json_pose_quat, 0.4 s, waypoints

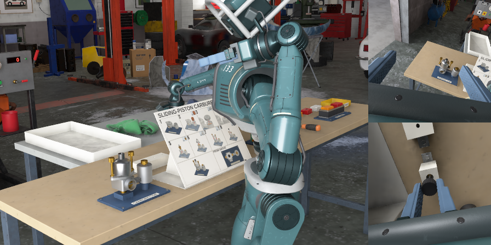R 273 -489 101, -1 0 -100, 71 -71 -1, 25. L 188 294 512, 84 -46 -29, -49 -87 -7, 110. Base. Camera 308 1535 659, -3 -97 -24, -100 4 -2
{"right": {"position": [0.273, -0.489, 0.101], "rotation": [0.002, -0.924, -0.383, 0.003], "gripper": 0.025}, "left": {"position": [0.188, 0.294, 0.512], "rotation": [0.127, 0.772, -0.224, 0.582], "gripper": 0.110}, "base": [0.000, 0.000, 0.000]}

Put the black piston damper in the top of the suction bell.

{"right": {"position": [0.289, -0.471, 0.203], "rotation": [0.002, -0.886, -0.463, 0.005], "gripper": 0.019}}
